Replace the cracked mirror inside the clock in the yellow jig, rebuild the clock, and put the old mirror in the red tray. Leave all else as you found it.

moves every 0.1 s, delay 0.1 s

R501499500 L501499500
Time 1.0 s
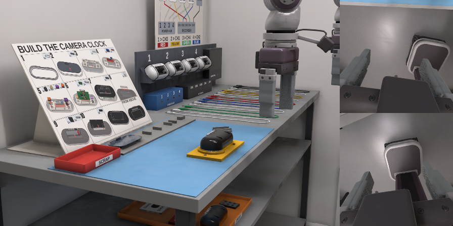C512 R620541545500600500558500582094e653423546 L556547467501600500558499582094e591429469

B501502501
B503507502
L501499500 B506514504
B510521506
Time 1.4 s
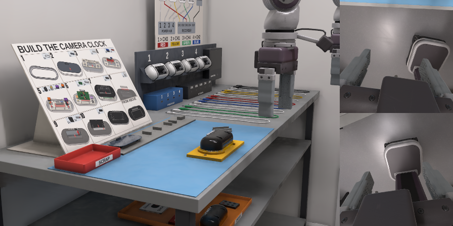C512 R618541544500600500558500582094e651423545 L555547466501600500558500582094e590429468

B513528508
B516535509
B518541511
B520547513
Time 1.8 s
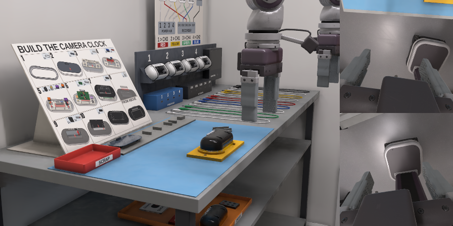C512 R605541535500600500556500583094e640423538 L543547456501600500556500583094e580429459

B522552515
B525556516
B527560517
B527562517
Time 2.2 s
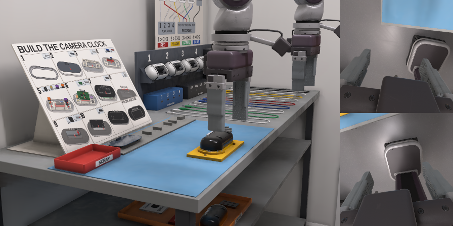C512 R582541518500600500552500586094e618423523 L525547436501600500552499586094e562429442

B528565518
B529566519
B529568519
B529568519
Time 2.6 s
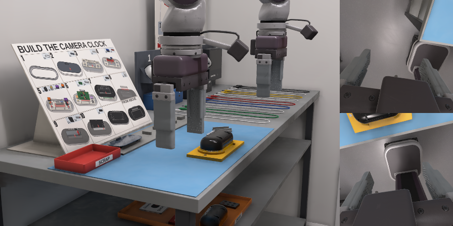C512 R555541496500600500547500588094e592423503 L503547411501600500547499588094e540429420

B529566518
B529565518
B527562518
B525558517
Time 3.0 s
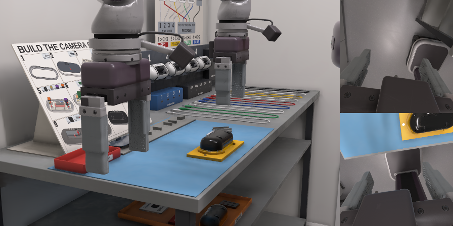C512 R530541472500600500542500591094e565423482 L481547384501600500542499591094e518429395

B524554515
B522550514
B520545513
B518540511
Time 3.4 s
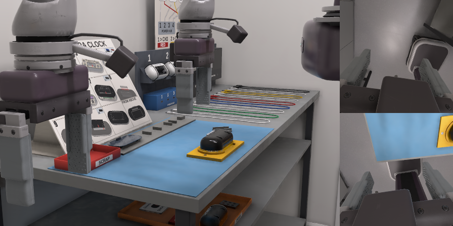C512 R510541452500600500538499592094e545423462 L466547362501600500538499592094e502429374

B515533509
B511526507
R503499502 B508519505
B505512503
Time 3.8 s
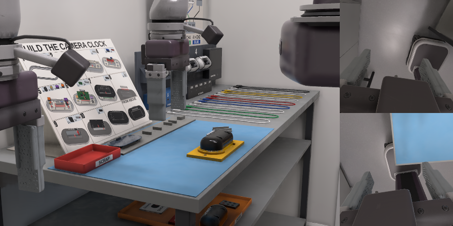C512 R499541441501600500536499593094e532423450 L457547350501600500536499593094e492429360

hold
hold
hold
R503498505500497500500 L503498506501502500500
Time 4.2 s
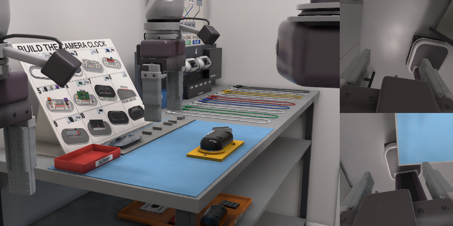C512 R498541439500600500535500593094e530423447 L456547347501600500535499594094e490429357

R505498510500494500476 L506498512502504500500
R510497521500488500500 L511497523503507499500
R515495532500483500500 L516495533505511499500
R518493540500479501500 L518494539506513500500
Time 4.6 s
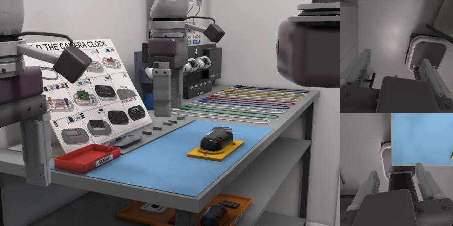C512 R500540445500600500523500597070e530422450 L459546354502600504543496590094e490428360

R520493543500477500500 L519495541506513500500
R520493544501476500500 L519495541507514500500
R520493544501476500500 L519495541507514500500
R521493544501475500500 L519494541507514500500
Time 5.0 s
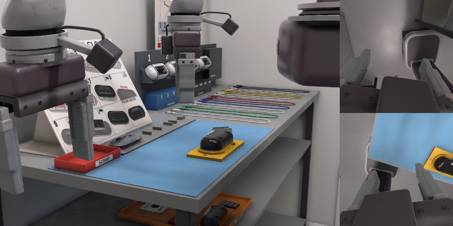C512 R509537462500600500489500599070e535417461 L467545371504599512560488579094e493424367

R520493545501476500500 L519494541508513500500
R521493546501476500500 L519494542508514501500
R521493545501476500500 L519495542508514501500
R521493545501475500500 L520494541508513501500
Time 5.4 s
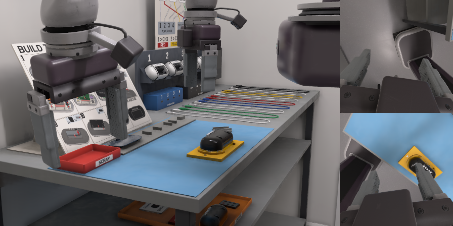C512 R517535481499600499455501589070e541413473 L474543388506598520574482564094e496422375

R521493545502475500500 L520494541508513502500
R521493545502475499500 L519494541508513502500
R521493543501476499500 L519494541508513502500
R519494541501478500500 L519494541508513503500
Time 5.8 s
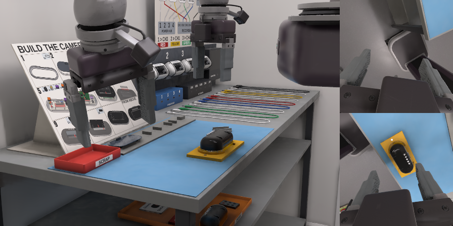C512 R526532499500600499426500567070e548411484 L482541405508595529585478547094e501420383

R517495536502481500500 L519495541508513503500
R513496527502486499500 L519494542509513503500
R508497516501491499500 L519494541509513503500
R504498507 L518494540509513504500e512502517
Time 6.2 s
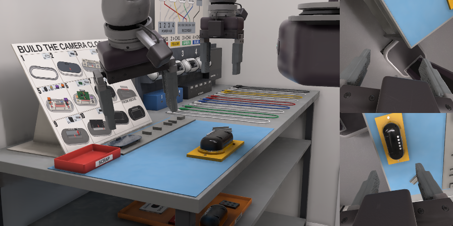C512 R532530512500600499412500547070e553411492 L490539423510592537593478528094e507421391

R501498502501498500500 L519494540509513504500
L519494540509512504500
R501499500 L519494541509512505500
L519493541509512505500
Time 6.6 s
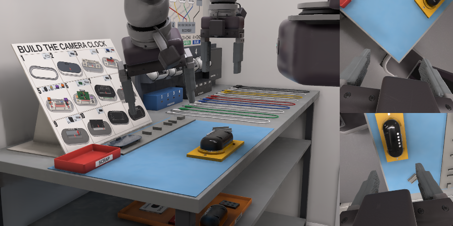C512 R532530513500600500411500545070e554411493 L498537440512588545598482508094e513422398

L519493540509512505500
L518494540509512505500
L519494540509512506500
L519494540509511506500
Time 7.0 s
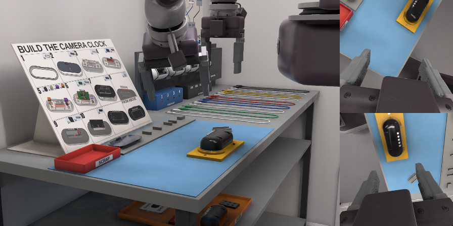C512 R533530514500600500411500545070e554411493 L506535457515584553599490489094e519425404

L519493540509511506500
L519493540509511506500e510508515
L519494540509511507500
L518494540509510507500
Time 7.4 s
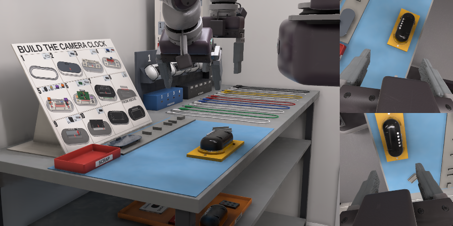C512 R533530514500600500411500545070e554411493 L514533474516578560596501472094e525428409

L519494540509510507500
L519493538509510507500
L517493535509509507500
L512495526507507505500
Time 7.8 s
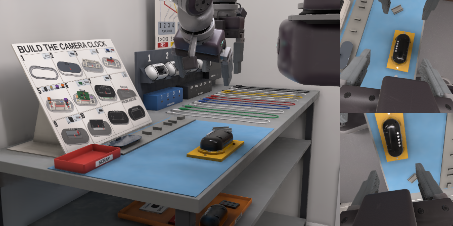C512 R533530514500600500411500545070e554411493 L521531491518573566590515460094e529433415

L508496516505504503500
L504498507
hold
hold
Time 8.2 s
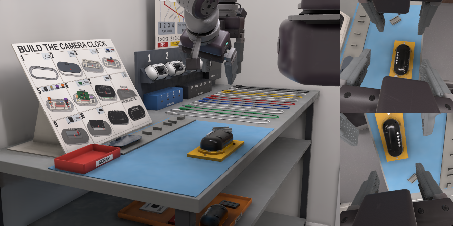C512 R533530514500600500411500545070e554411493 L524531497519570569587520456094e531436418

hold
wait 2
R500498497 L500498497
hold
hold
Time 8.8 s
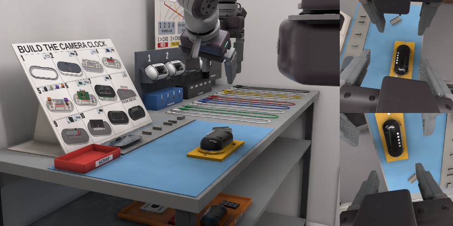C512 R532530513500600500411500545070e554410493 L524530497519569570588520456094e531436417

R501499498
L501499499
hold
R501502499e500503500 L501502499e499501502
R501509499e500509500 L501508498e499508502
R500516499e499516501 L500516498e500516501
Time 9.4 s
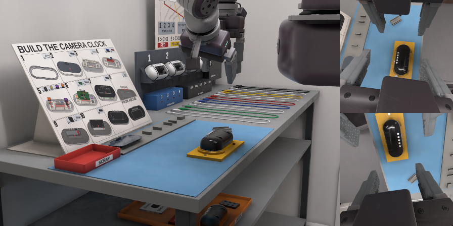C512 R533530513500600500411500545070e554411492 L524531497519569570588520456094e531436418

R500521498e497520502 L500521499e500521501
R500521498e497521502 L500522499e500522501
R501519499e499520501 L501520499e500520500
R501517499e501518500 L501517499e500518500
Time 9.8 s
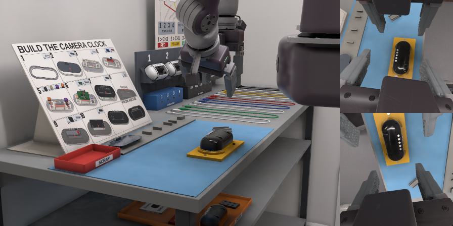C512 R532539513500600500411500545070e553419493 L524539497519569569588520456094e531444418

R501517499e500518500 L501517498e500518500
R501517498e500518500 L501517498e500518500
R500517499e500518500 L500517499e500518500
R500517499e500518500 L500516499e500518500
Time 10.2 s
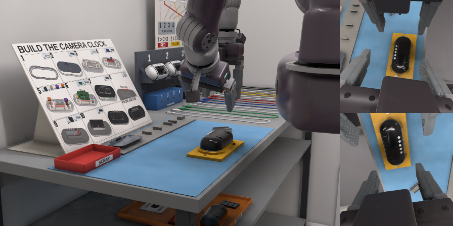C512 R533546513500600500411500545070e553427493 L524546497519569570588520456094e531452418

R500516499e501517499 L500516499e500517499
R501517498e500518499 L501517499e500518500
R501517498e500518500 L501517499e500518500
R501517499e500518500 L501517499e500518500
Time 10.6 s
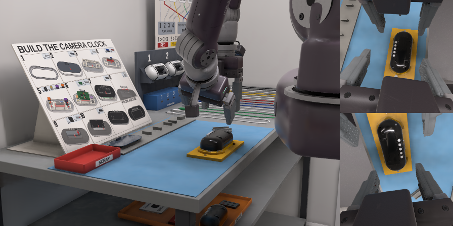C512 R532555513500600500411500545070e553434493 L524555497519569570588520456094e531460418

R500517499e500518500 L500517499e500518500
R500517499e500518500 L500517498e500518500
R500516499e501517500 L500516498e500517499
R501512499e503515498 L501513499e501515499
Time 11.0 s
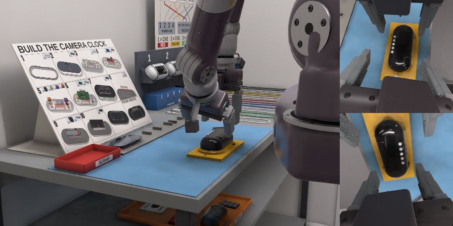C512 R532562513500600500411500545070e553442493 L524563497519569570587520456094e531467418

R501506499e504509496 L501506499e501508498
hold
hold
hold
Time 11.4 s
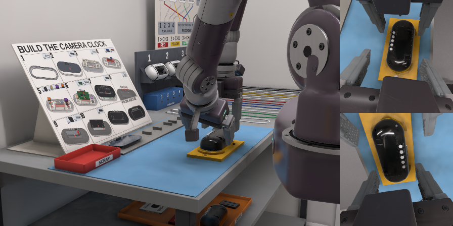C512 R533566513500600500411500545070e554446492 L524566497519569570587521456094e531471418

hold
R500506497500501500491 L502502504
R501512495 L503504510
R501515495 L505506517500501501500
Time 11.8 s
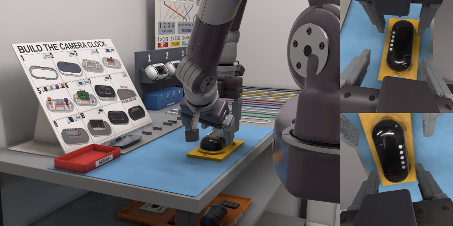C512 R532567513500600500411500545070e553447493 L524566498519569570587520456094e531472418

R500514496 L506508521
R501509497 L504509517
R501503499500500500487 L501508510501500500500
L499504504
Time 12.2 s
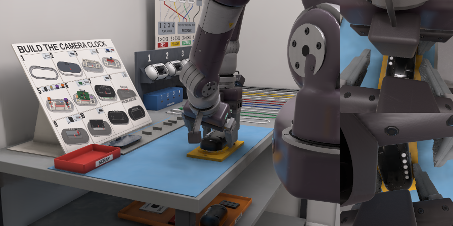C512 R532573512500600500411500546061e550451495 L526570506519570569587521455094e531476424

L497501502
L494499502
R500499499500500500493 L493499503
L493501502
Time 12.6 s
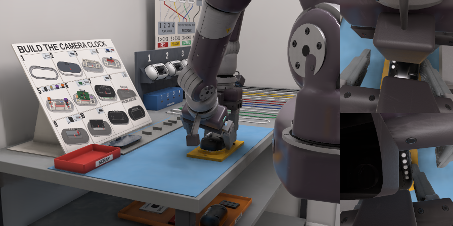C512 R532573512500600500411500546055e550451495 L525572507520569569587521455094e531478426

R501498499 L493502502
R501496499
R501494499
R501493499
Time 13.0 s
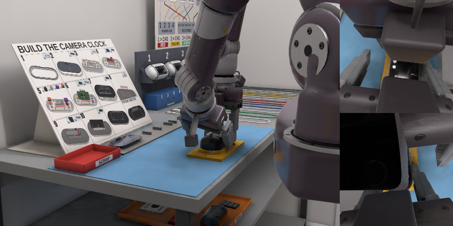C512 R532573512499600500411499546055e550451495 L525572508522569569587518454094e529479426

R500494499
R499497499
hold
hold
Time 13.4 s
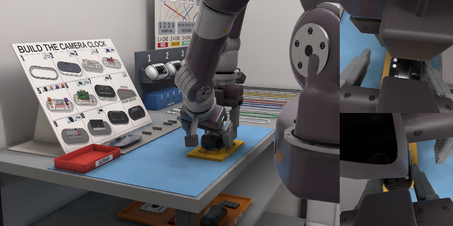C512 R533571512500600500411500546055e551450494 L525572507521569569587518455094e529479426

R500496500 L498500500
R502493503 L501499498
R508494511 L503497496
R516498521 L504494494
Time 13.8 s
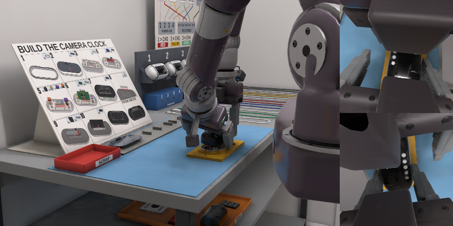C512 R533569513500600500411500545055e552449494 L525572507520569569587520455094e530479426

R523499532 L503492491
R529499540 L499491486
R532498545 L493491476500500499500
R533499546 L488492465499500497500
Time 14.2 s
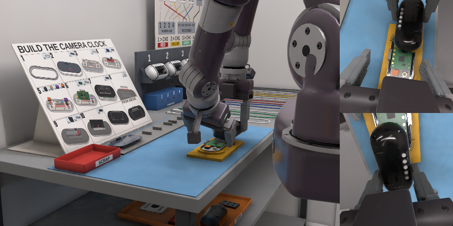C512 R543569527499600498411500545055e558449501 L525569503519569570587521456094e531476422

R530499541502500499500 L483497456497500495500
R525501534e509504509 L479502451496501494460e480488483
R517507523 L478505447496501493460e477491483
R510513513 L478504447496500492460e477494481
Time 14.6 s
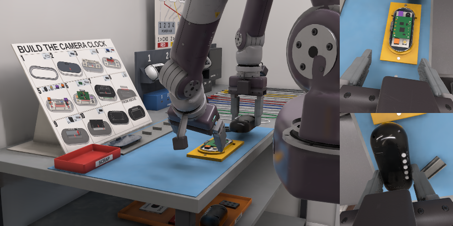C512 R555570544500600500411500546055e566452510 L517568484524570567588513455073e526470414

R505514506e500506508 L479504450496500493460e478496482
R502513501 L482505455496500494460
R500509499 L487503467497500495481
R500504499 L492502479
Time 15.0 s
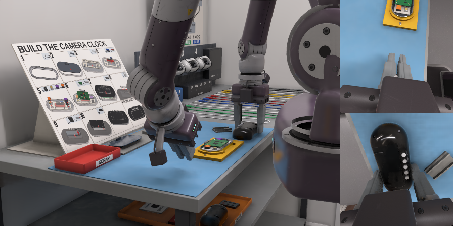C512 R557576546500600500411500546055e567457515 L509569465530570564589503455000e517468406

L497501490499501499500
R501501500 L500500496
hold
hold
R501501500500500500514
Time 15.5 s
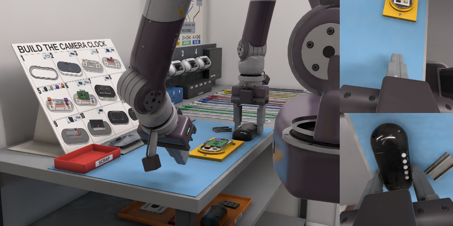C512 R557576546500600500411500545055e567458515 L507570461532571563589501454000e515468404

R500501500500500500513
hold
hold
R501495498
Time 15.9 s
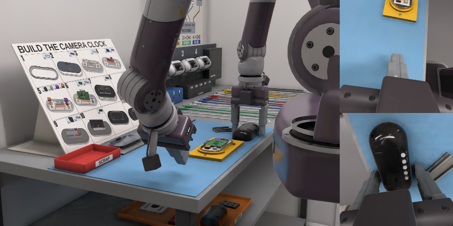C512 R557577546500600500411500545068e567458516 L507570461532571563589500454000e515468404

R501489498
R500483498501501500500
R498480497500503500500
R493484492500509500500
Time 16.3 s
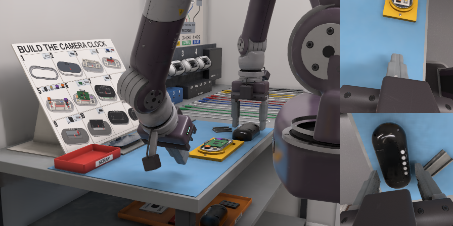C512 R557572546500600500411500546068e567456514 L507570461532571563589500454000e515468404

R487492485500518500500
R480497479500526500466
R475499472499533500500
R471499469500538501500
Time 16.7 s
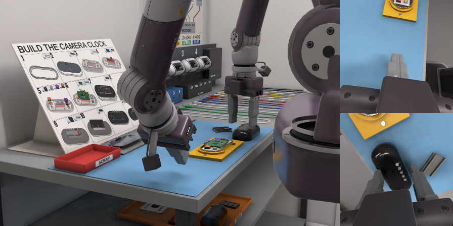C512 R550569539501600500429500571038e565452508 L507570461532571563589500454000e515468404

R470499468500539501500
R470498468499539501500
R470499467499539501500
R471499468499539501500
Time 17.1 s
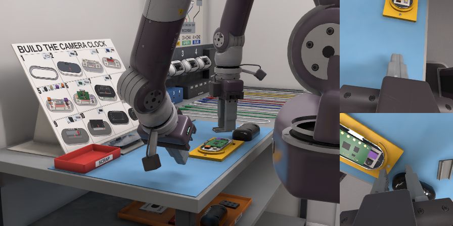C512 R537569526500600500479500598034e557451501 L507570461532571563589500454000e515468404

R472499468499539501500
R474499471499535501500
R478500476500529501500
R484502483499520500500
